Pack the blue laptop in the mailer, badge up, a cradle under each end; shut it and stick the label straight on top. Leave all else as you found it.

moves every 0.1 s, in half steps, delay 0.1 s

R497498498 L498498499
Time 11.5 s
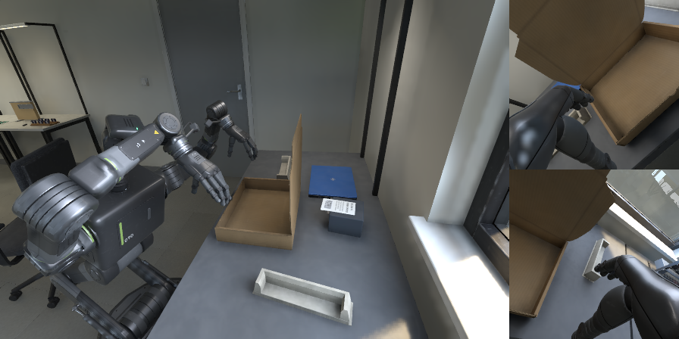C527 R460597402500600500590500457096t515488623i521606624m504606625r487607622l472604602e405561341 L478609498500600500410500543096t515512623i521394624m504394625r487393622l472396602e427618552

R498500492500496500500 L493504503
R498502480500488500500 L485514510e480516506
R501506456500474500500 L470534522e448532513
R501510428500458500500 L455558536e412552517
R505512407500448500500 L441574546e382562513
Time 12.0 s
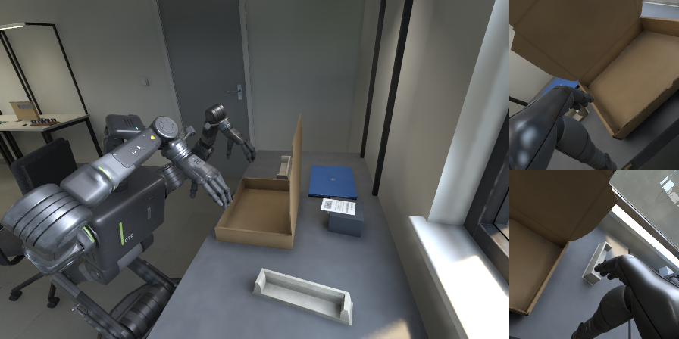C527 R461598396499600500595501469096t515488623i521606624m504606625r487607622l472604602e404564336 L474615501500600500410500543096t515512623i521394624m504394625r487393622l472396602e423621554

R508512397500446500500 L436576552e371570504
R516502400500450500500 L444564550500502500500e382556494
R521484412500452500500 L462542543e415536490
R519474434500462500500 L481520531500502500500
R514474454500476500500 L496508519500502500500
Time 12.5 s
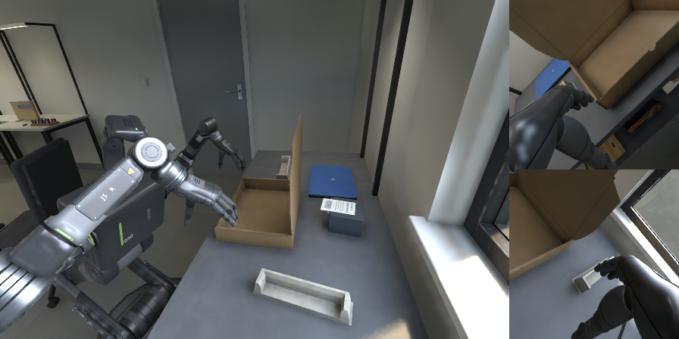C527 R464599375499600500600501508096t515488623i521606624m504606625r487607622l472604602e396580314 L463630512500600500410500544096t515512623i521394624m504394625r487393622l472396602e395635554

R505480477500488500500 L503502507
L503498502
R498496496
R497498498
hold
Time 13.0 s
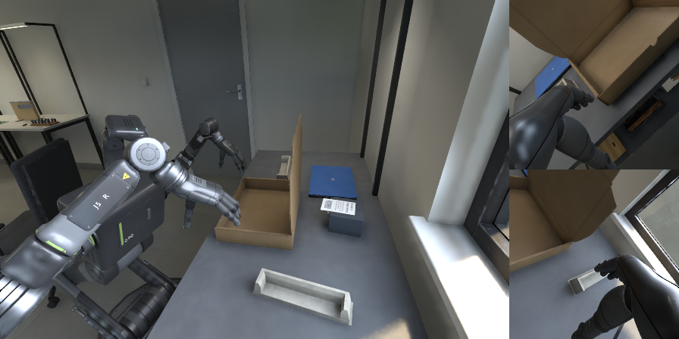C527 R466595369499600500598501520096t515488623i521606624m504606625r487607622l472604602e395582312 L463631515500600500411500545096t515512623i521394624m504394625r487393622l472396602e393636554

hold
hold
R496496500 L497496498
L495494497
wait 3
R496492500499500497500 L497494501
R493480500e505498503 L495484501e508496502
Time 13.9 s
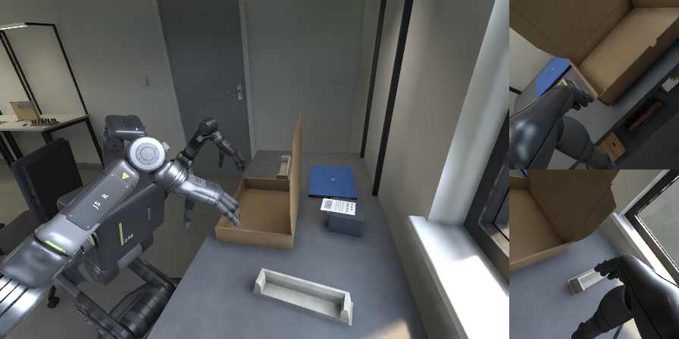C527 R466595369499600500598501520096t515488623i521606624m504606625r487607622l472604602e395582312 L463631514500600500410500545096t515512623i521394624m504394625r487393622l472396602e394636554

R492466502e508492507 L495470501e512488503
R493456500e505480510 L496458500499500497500e511474505
R495448501e502468513 L496450500e512464507
R496446500500500500500e505470515 L496446500e519462507
R498448499e502468515 L498446499e520460505
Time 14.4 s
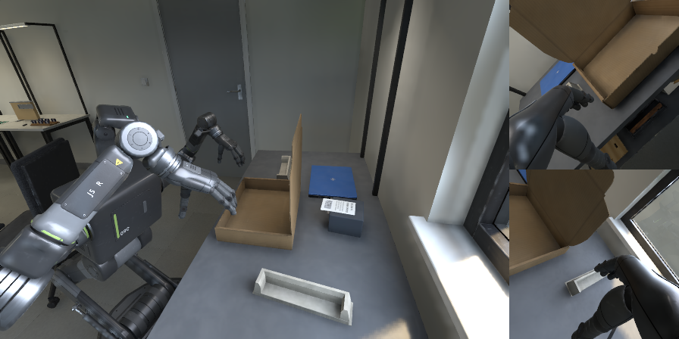C527 R465586369500600500598500520096t515488623i521606624m504606625r487607622l472604602e395578314 L462623515501600499411501545096t515512623i521394624m504394625r487393622l472396602e396632555

R498448499e498462515 L499446497e513454506
R498450499e496460514 L498448499e506454506
R497450498e494460513 L497450498e504454505
R499450497e496458514 L498448499e506454506
R499460497e495464511 L498456499e502460504
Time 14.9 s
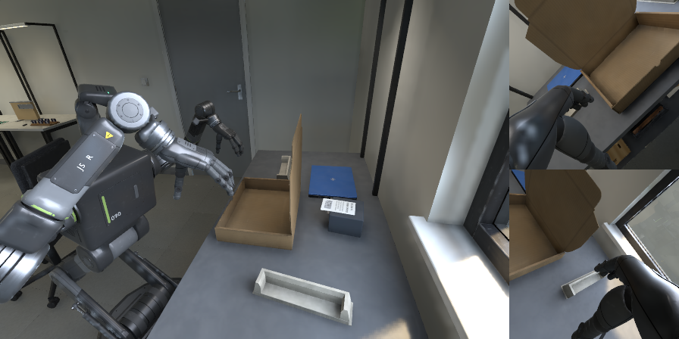C527 R465573369501600500598499520096t515488623i521606624m504606625r487607622l472604602e395568317 L462610515501600499411501545096t515512623i521394624m504394625r487393622l472396602e400620556

R499458497e495464511 L500456500e502460504
R498460499e495466511 L499458497e503462502
R499458497e497464512 L499456497e505460503
R499460497e500468512 L499458497e506462502
R499460497e500470512 L498460499e504462500
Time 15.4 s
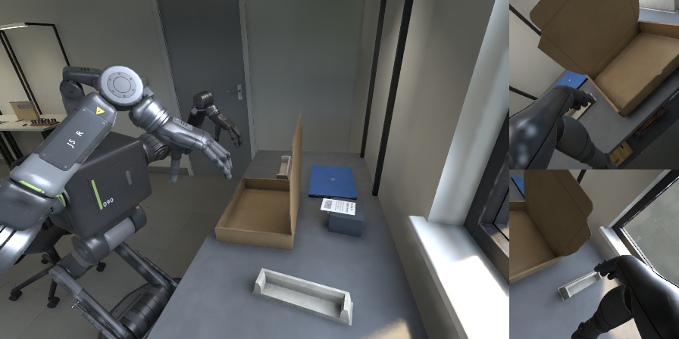C527 R465562369501600500598500520096t515488623i521606624m504606625r487607622l472604602e394559320 L462599515501600499411501545096t515512623i521394624m504394625r487393622l472396602e401610557

R501462498e500468512 L499460497e504464500
R501464498e498468511 L499462497e504464500
R499468497e501474510 L499464497e506468499
R499466497e502474511 L499464497502500501500e507468497
R500462496e502470511 L501460498e508464495
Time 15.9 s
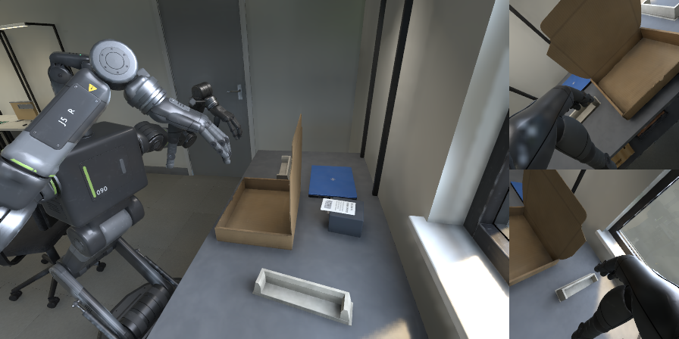C527 R465553369500600500598500520096t515488623i521606624m504606625r487607622l472604602e393552323 L462590515501600499411501545096t515512623i521394624m504394625r487393622l472396602e402601557

R502466497e502470511 L501462498e503466495
R502474497502500501500e504480509 L499472497e503476495
Re508494510 L499482497e507492493
Le510502492
hold
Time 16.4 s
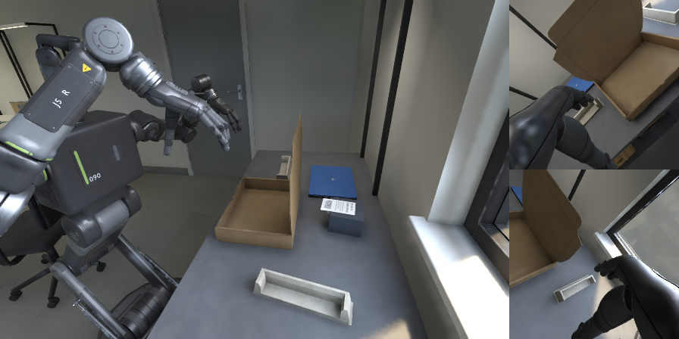C527 R466547369500600500598500520096t515488623i521606624m504606625r487607622l472604602e394547325 L462583515500600500411500545096t515512623i521394624m504394625r487393622l472396602e404594556

R499498497 L499498497
hold
hold
hold
B503502507
B508505520
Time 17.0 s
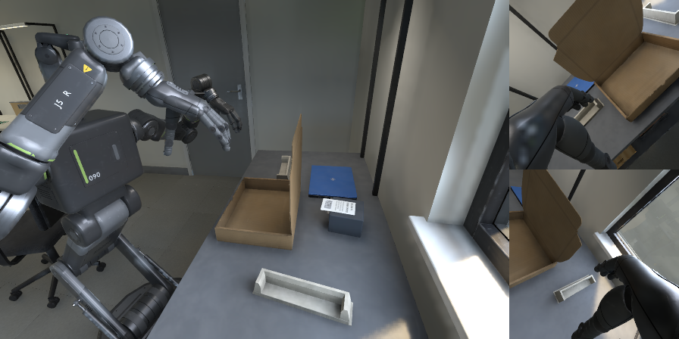C527 R466547369500600500598500520096t515488623i521606624m504606625r487607622l472604602e394547325 L462583515501600500411500545096t515512623i521394624m504394625r487393622l472396602e404595555

B515508536
R506500499499500502500 L504500501499500502500 B521512549
B525515560
R506500499 B527517567
B528518570
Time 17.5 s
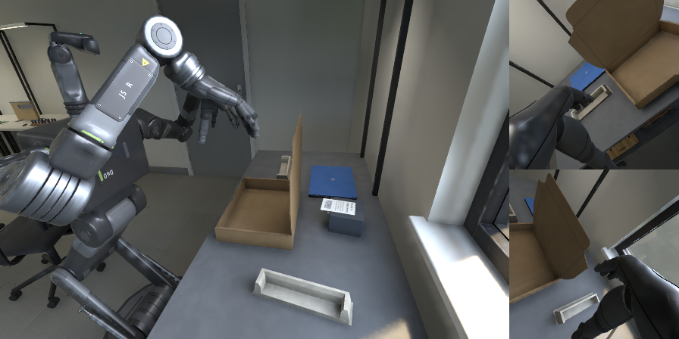C527 R484547386500600500594500534096t515488623i521606624m504606625r487607622l472604602e420547333 L459582530500600500405500531096t515512623i521394624m504394625r487393622l472396602e396595562

B528518570
L499498499 B526517564
B524515558
B519512547
B514508534
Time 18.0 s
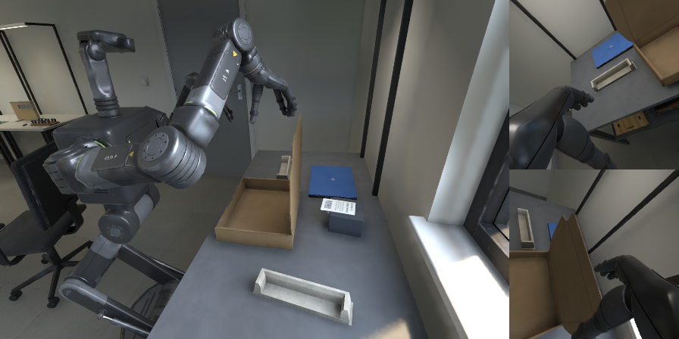C527 R510547424499600500583501556096t515488623i521606624m504606625r487607622l472604602e460546356 L450583557500600499400500506096t515512623i521394624m504394625r487393622l472396602e380595572

B508504519
hold
hold
hold
hold
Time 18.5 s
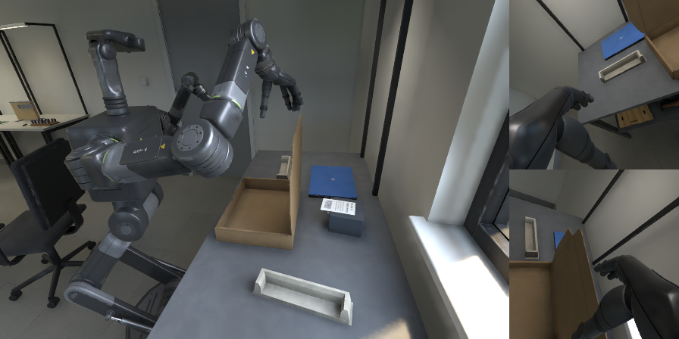C527 R514546434500600500579500562096t515488623i521606624m504606625r487607622l472604602e470547363 L445582563500600500400500500096t515512623i521394624m504394625r487393622l472396602e375595573

hold
hold
hold
hold
E499501
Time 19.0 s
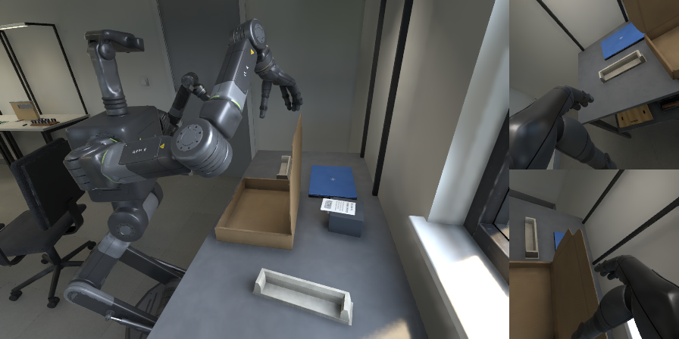C527 R514547434500600500579501562096t515488623i521606624m504606625r487607622l472604602e470547363 L446583563500600500400500500096t515512623i521394624m504394625r487393622l472396602e375595573

E486508
E459522
E426539
E395556
E372568
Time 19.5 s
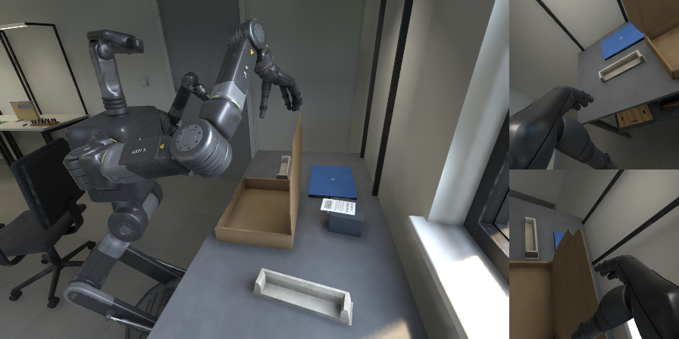C527 R514546434500600500579500562096t515488623i521606624m504606625r487607622l472604602e470547363 L446583563500600500400500500096t515512623i521394624m504394625r487393622l472396602e375595573

E362573
E365571
E384562
E413547
E449527
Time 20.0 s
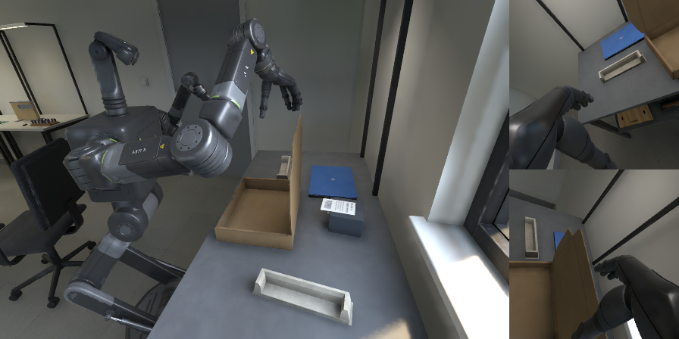C527 R514546434500600500579500562096t515488623i521606624m504606625r487607622l472604602e470546363 L446582563500600500400500500096t515512623i521394624m504394625r487393622l472396602e375595573

hold
hold
hold
hold
hold
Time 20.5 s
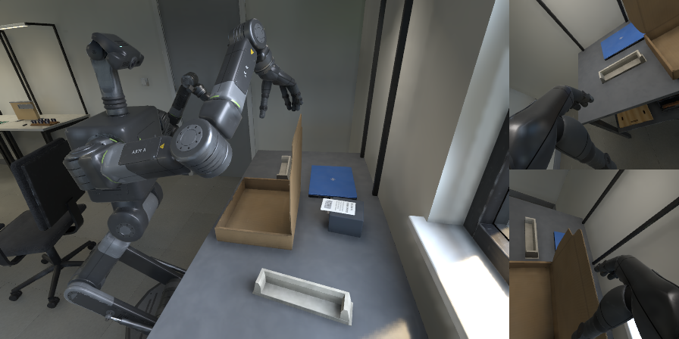C527 R514546434500600500579500562096t515488623i521606624m504606625r487607622l472604602e470546363 L446582563500600500400500500096t515512623i521394624m504394625r487393622l472396602e375595573

hold
R504502480t500503501i500497501m500497500r500497500l500498501 L508516500500502500500t500497501i500503501m500503500r500503500l500502501e484502496
R513506456500498500500t500508501i500492501m500491500r500491500l500494503 L516536502500504500500t500492501i500508501m500509500r500509500l500506503e470504491
R524514420500494500500t500512501i500489501m500488500r500488500l500492504 L528568505500506500500t500488501i500511501m500512500r500512500l500508504e466518483
R532520393500492500500t500512500i500488500m500488500r500488500 L540590507500508500500t500488500i500512500m500512500r500512500e470526479
R537528377500492500500t500511500i500489500m500488500r500488500l500495502 L544604511500510500500t500489500i500511500m500512500r500512500l501505502
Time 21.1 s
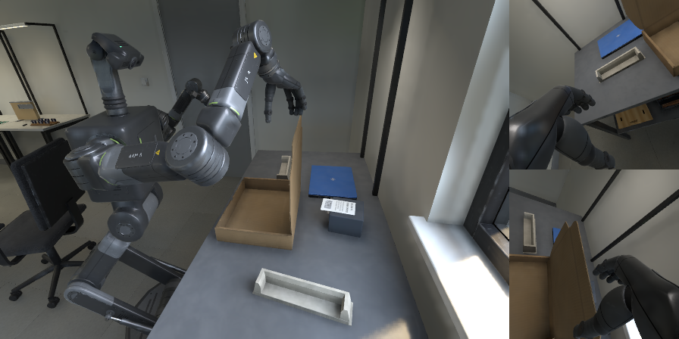C527 R517548424500600500577500564083t515498624i521595626m504596625r488596622l472598606e469549358 L450592564500600499400500503083t515502625i521405626m504404625r488404622l472402606e371596572

R539534375500492500500t500512500i500489500m500488500r500488500l501493503 L546604513502510498500t500488500i500511500m500512500r500512500l501507503e489536476
R537546377500490500500t500514500i500488500m500488500r500488500l501489503 L546602511502508498500t500486500i500512500m500512500r500512500l500512503e496536480
R535554379500488500500t500512500i500489500m500488500r500488500l500485502 L548598507500508498500t500488500i500511500m500512500r500512500l500515502
R531564383500486500500t500511500i500489500m500488500r500489500l500487500 L550590503500508500500t500489500i500511500m500511500r500511500l500513500
R528572387500486500500t500502500i500498500m500499500r500495500l500492499 L554580499502508498500t500498500i500502500m500501500r500506500l500508499
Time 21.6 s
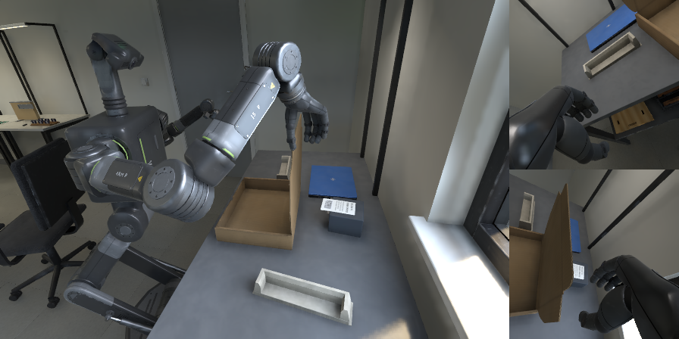C527 R526558396500600500572500569049t515515624i521579626m504579625r488579622l473584610e462558343 L460616566500600499401500510049t515485624i521421626m504421625r488420622l472416610e368603567

R522584396500486500500t501516497i500491498m500496499r500496500l500495500 L560568493502506498500t501484497i500509498m500504499r500504500l500505500
R516592406500484500500t500501500i500497500m500498500 L568556485500506498500t500499500i500503500m500503500
R508604416500482500500t500503500i500497500m500498500 L583542474500506498500t500494499i500505499m500504499
R502612426500482500500t501514497i500491499m500494499e463546467 L595530462500506498500t501483495i500511498m500507498
R495610444500484500500t500498500i500501500m500499500 L599516456t500502500i500499500m500500501
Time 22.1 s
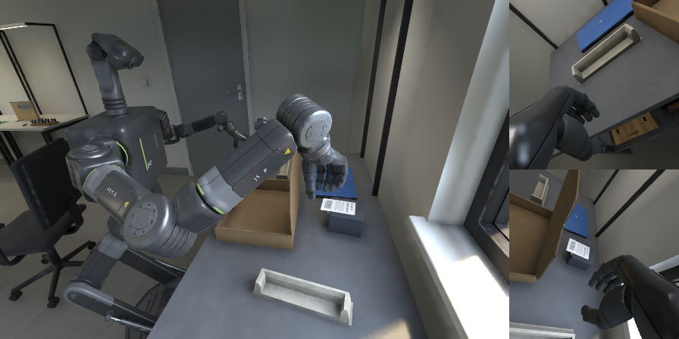C527 R531583369500600500561500579032t515524624i521571625m504573625r488572622l472574609e454569333 L478634563500600499401500517030t515475624i521431625m504429625r488428622l472426609e377602570

R489602458500484500500 L599504454500502498500i500496501m500499501e600488510
R485596470500484500500t499490502 L601494450500502498500t499512503e606514490
R480588478500486500500 L603488448500502498500e613532472
R478586484500486500500 L607482442e619536457
R474588487500486500500 L613480436500502498500
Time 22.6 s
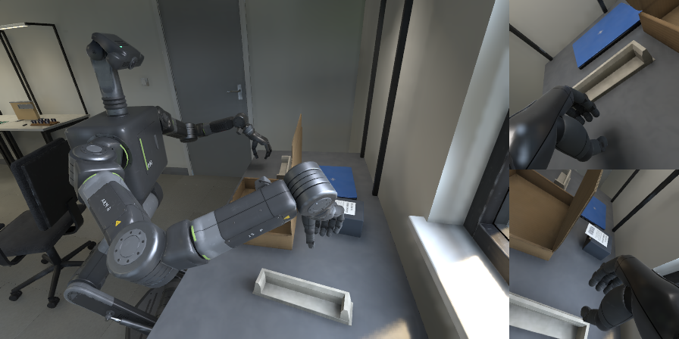C527 R528608361500600500550500587034t515522624i521571625m504571625r488572622l472574609e447580328 L504635551499600500402499519033t515477624i521429625m504429625r488428622l472426609e402601571

R472584491500486498500 L616476433
R470578497500488500500 L611474434
R474562499500490500500 L593476444
R482542500500492500500 L567482461500502498500
R488524500 L538488479
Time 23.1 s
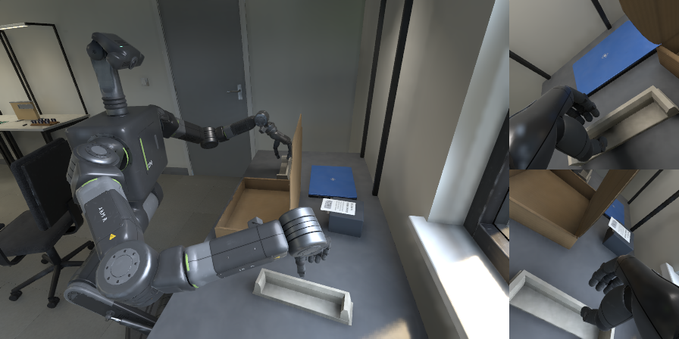C527 R522627359500600500540500592034t515522624i521572625m504571625r488572622l472574609e440588325 L530630535499600500402499521034t515477624i521429625m504429625r488428622l472426609e432605556

R492508502 L516494492
hold
R498496502
hold
hold
hold
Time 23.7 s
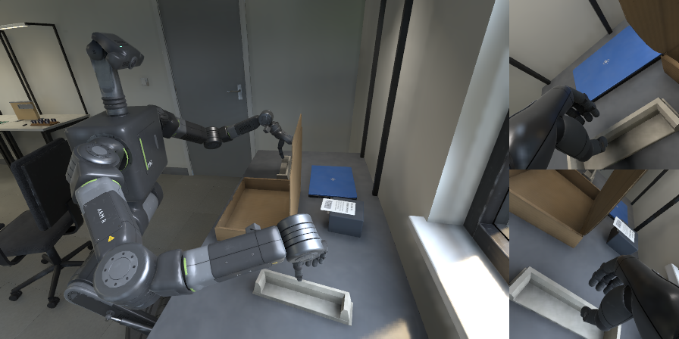C527 R521630359500600500539500592034t515522624i521572625m504571625r488572622l472574609e439589325 L534629534500600500402500521034t515477624i521429625m504429625r488428622l472426609e438605552

R498498502 L496498502
L496498504
hold
R500498502
hold
hold
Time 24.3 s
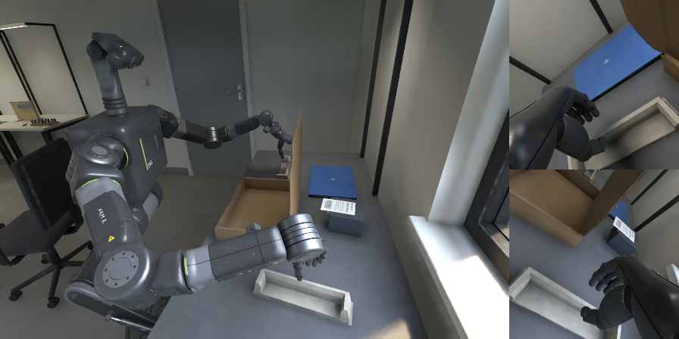C527 R521630359500600500539500592034t515522624i521572625m504571625r488572622l472574609e439589325 L534630534500600500402500521034t515477624i521429625m504429625r488428622l472426609e437605552

R498506500 L498508500
R498518500t500504500i500498500m500498500r500497500l500498500 L498520500t500496500i500502500m500503500r500503500l500502500
R498538500t500506500i500496500m500495500r500495500l500496500 L500538500t500494500i500504500m500505500r500505500l500505500
R498552498t500506500i500496500r500495500l500495500 L500550500i500504500r500505500
R498556498t500505500i500496500m500495500r500495500l500495500 L500556498t500495500i500504500m500505500r500505500l500505500
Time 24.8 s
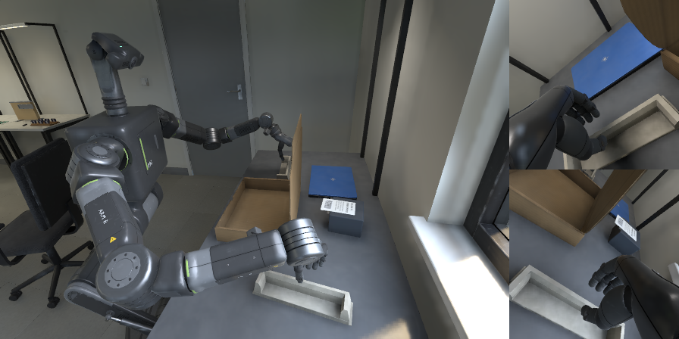C527 R521632359500600500539500592031t515524625i521571625m504570625r488570622l472573609e439591326 L534632534500600500402500521031t515476624i521430625m504430625r488430622l472427609e437606552

R500548500t500505500i500496500m500495500r500495500l500495500 L498550500t500496500i500504500m500505500r500505500l500505500
R498534502t500504500i500496500m500495500r500495500l500495500 L498534500t500496500i500504500m500505500r500505500l500505500
R498518500t500504500i500496500m500495500r500495500l500494500 L498520500t500496500i500505500m500505500r500505500l500506500
R498506500t500504500i500495500m500495500r500495500l500494500 Lt500496500i500505500m500505500r500505500l500506500
Rt500500499i500495500m500501500r500495500l500494500 Lt500501500i500505500m499500500r500505500l500506500
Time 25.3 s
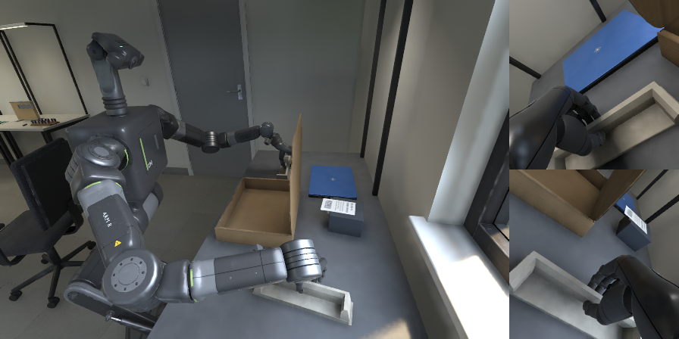C527 R521645359500600500539500592016t515532625i521564625m504562625r488561622l472564609e438595327 L534645534500600500402500521015t515468624i521437625m504438625r488438622l472436609e435610550

Ri500495500m500501500r500500499l500494500 Lt500499500i500501500m500501500r500501500l500505500
Rt500504499i500499500m500499500r500499499l500497500 Lt500494498i500501499m500502499r500501499
R498500500t501510498i500499499m500496499 L498500502t501488497i500503499m501503499r500501499
Rt501514497i500497498m500495499 Lt501486496i500505499m500503499
Rt501514496i500495498 Li500505498
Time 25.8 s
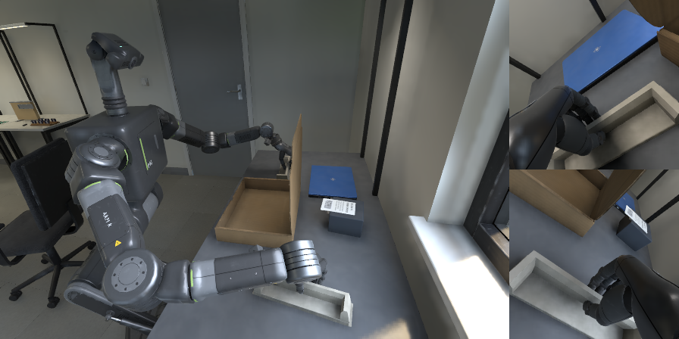C527 R521645359500600500539500592014t515531624i521560626m504561626r487559621l472557610e439595328 L534645534500600500402500521014t515468625i521439625m504440625r487441622l472443609e435610550

R498496502 L498496500m500504498
R498490502m500496498r500498499 L498490500
R498472500t501512497 L498472500
R498446498e500476488 L500444502i499506499
R492422502e498468484 L498422500
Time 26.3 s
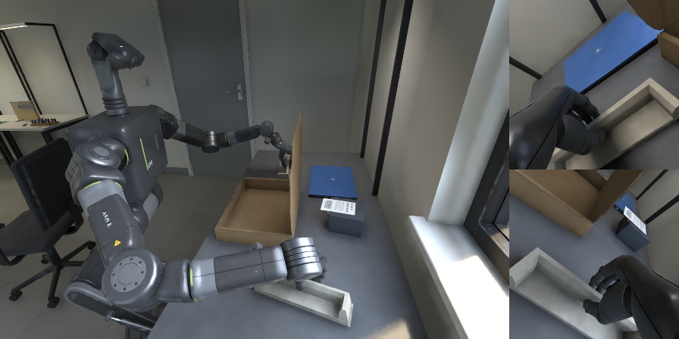C527 R521642359500600500539500592012t516534624i521561625m504560625r487559621l472557610e439595327 L534642534500600500402500521012t516467624i521439625m504440625r487441621l472443609e435609551

R484410508e494466480 L498412500
R460422519 L498424500
R429448534502498502500 L498450500
R403472552 L498476500
R389486568502498504500 L498490500
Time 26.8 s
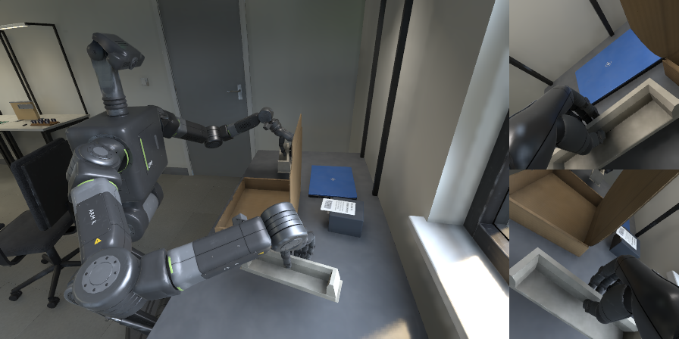C527 R511625364500600500538500592012t516534625i521561625m504560625r487559621l472557610e434588321 L534625534500600500402500521012t516466624i521439626m504440625r487441621l472443609e438603553

R388490582502496504500t499511496i499493498
R396492594502496504500
R410490606504496506500
R423490618504496506500e518512512
R441490629504496506500e547526531 Lt499489497i500507498m500504499
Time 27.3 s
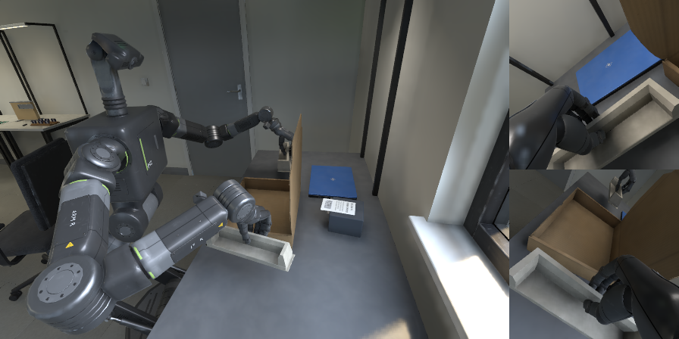C527 R486623387496600502536500593012t515534624i521561625m504560625r487559621l472557610e422585314 L534625534500600500402500521012t516466624i521439626m504440625r487441621l472443609e439603553

R461490633502496506500e571538550
R479490638502496506500e591546570
R497488640502496504500
R511488636504496504500
R521488634504496506500
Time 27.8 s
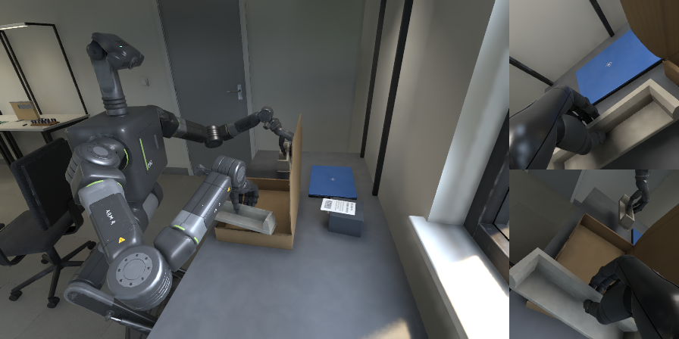C527 R479621421491600503532500595012t515534624i521561625m504560625r487559621l472557610e440594328 L534625534500600500402500521012t515467624i521439626m504440626r487441621l472443609e439603552

R529488633502494506500
R537488631502494504500
R545490631502496504500 L498496500
R551490631504496504500
R555488627504496504500
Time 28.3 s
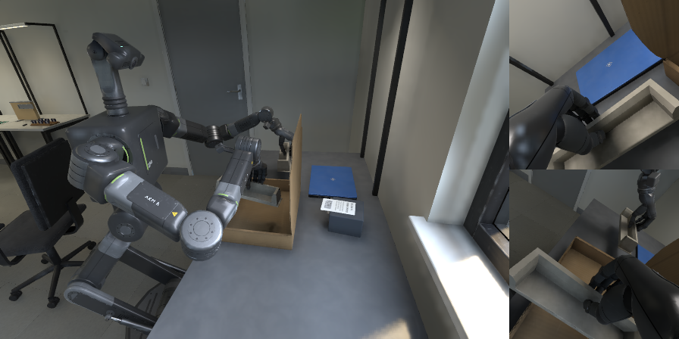C527 R489619454486599503528501596012t515534624i521561625m504560625r487559621l472557610e461598358 L534625534500600500402500521012t515467624i521439626m504440626r487441621l472443609e439603553

R555490619504496504500t498511497
R548490599504496504500
R534494571
R521496538502498500500
R510496514
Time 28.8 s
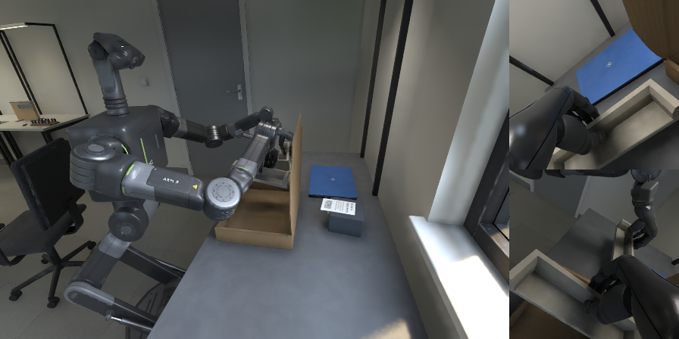C527 R500617480481598504525500597012t515533624i521561625m504560625r487559621l472557610e470592387 L534625534500600500402500521012t515467624i521439626m504440626r487441621l472443609e439603553

hold
hold
hold
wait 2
R498498496 L498496496
R498498494
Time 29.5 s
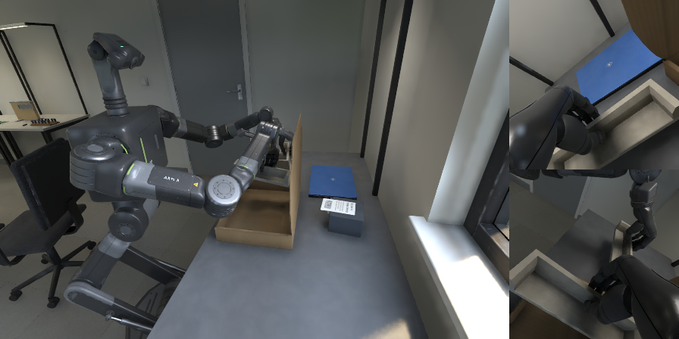C527 R501617481482598505524500597012t515533624i521561625m504560625r487559621l472557610e470592389 L534625534500600500402500521012t515467624i521439626m504440626r487441621l472443609e439603553

hold
hold
hold
R506502498
R514508496502498502500
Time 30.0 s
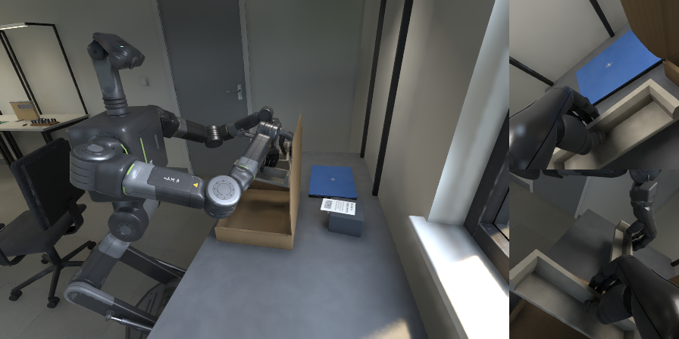C527 R501617481482598505524500597012t515533624i521561625m504560625r487559621l472557610e470592389 L534625534500600500402500521012t515467624i521439626m504440626r487441621l472443609e439603552

R526518493504494504500
R534528491504494504500
R530538491504496502500
R520546492
R508552494
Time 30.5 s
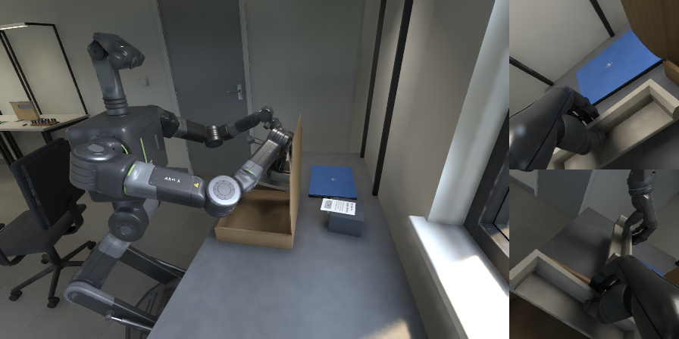C527 R508624479479598507521498598012t515533624i521561625m504560625r487559621l472557610e470593391 L534625534500600500402500521012t515467624i521439626m504440626r487441621l472443609e439603552

R502554498
R496550500500500496500e492518500
R494546500498500494500
R492536498496500488500
R490530500496500484500 Lt498489496i500507497
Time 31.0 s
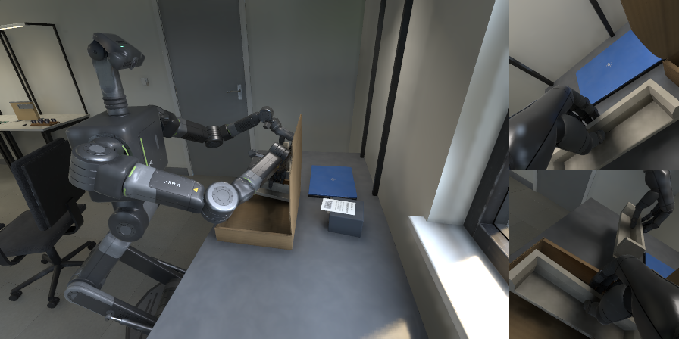C527 R508637479482598506521498598012t515533624i521561625m504560625r487559621l472557610e467598392 L534625534500600500402500521012t515467624i521439626m504440626r487441621l472443609e439603552

R488524500496500480500
R488520500496500480500
R490516500496500484500
R492512500496500490500t500508498i500495499r500499500
Rt500503499i500498499m500499499r500499500
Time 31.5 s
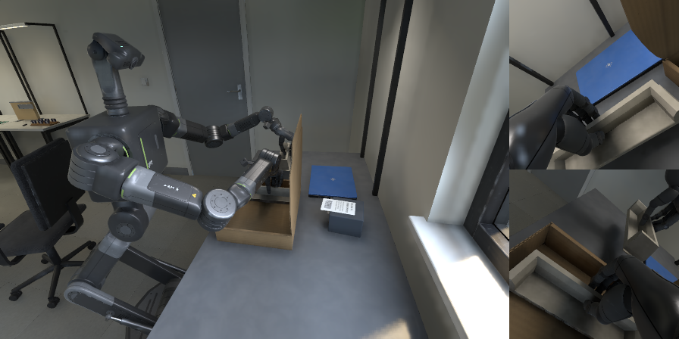C527 R507644480497600503520498598012t515533624i521561625m504560625r487559621l472557610e465602388 L534625534500600500402500521012t514467624i521440625m504440626r487441622l472443609e439603552

Rt500499500i500501500m500501500r500501500
Rt500499500i500502500m500502500r500502500l500502500
Rt500499500i500502500m500502500r500503500l500503500
Rt500498500i500503500m500503500r500503500l500504500
Rt500494500i500505500m500505500r500506500l500507500
Rt500494500i500505500m500506500r500506500l500511500 Lt500489497r500501500
